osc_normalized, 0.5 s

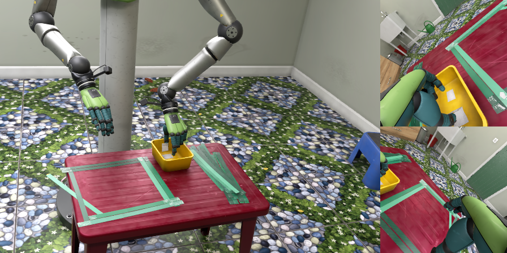R 381 111 659, 7 12 -99, 56 81 14, 96, tips 15 -13 123, 21 104 125, 4 106 125, -12 107 122, -28 103 103. L 227 326 538, 4 3 -100, -75 -66 -5, 34, tips 15 -11 125, 15 -78 125, 7 -43 74, -10 -40 66, -21 -39 59. Camera 1604 680 1397, -87 -18 -47, -26 96 11

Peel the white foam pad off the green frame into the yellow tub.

[0.000, 0.000, 0.000, 0.000, 0.000, 0.000, -1.00, 0.000, 0.000, 0.000, 0.000, 0.000, 0.000, 0.000, 0.000, 0.000, 0.000, 0.000, 0.000, 0.000, 0.000, 0.000, -0.002, 0.001, 0.020, 0.000, 0.000, 0.000, 0.31, 0.001, -0.007, -0.007, 0.000, 0.000, 0.000, 0.000, 0.000, 0.000, 0.000, 0.000, 0.000, 0.000, 0.000, 0.000]
